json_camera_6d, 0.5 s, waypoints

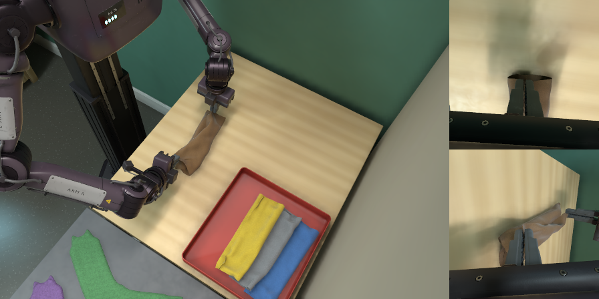R -155 32 1248, 30 -36 88, 25 -86 -44, 2. L -35 -140 1348, -8 45 89, 87 46 -16, 2. Base. Camera 1957, 2 -48 -88
{"right": {"position": [-0.155, 0.032, 1.248], "rotation": [-0.919, -0.355, 0.172, 0.250, -0.862, -0.441], "gripper": 0.002}, "left": {"position": [-0.035, -0.140, 1.348], "rotation": [0.483, -0.764, 0.429, 0.872, 0.462, -0.160], "gripper": 0.002}, "base": [0.000, 0.000, 0.000]}

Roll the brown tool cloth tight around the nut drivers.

{"right": {"position": [-0.162, 0.035, 1.252], "rotation": [-0.919, -0.353, 0.178, 0.245, -0.862, -0.443], "gripper": 0.003}, "left": {"position": [-0.044, -0.143, 1.353], "rotation": [0.483, -0.762, 0.432, 0.872, 0.466, -0.152], "gripper": 0.004}, "base": [0.000, 0.000, 0.000]}
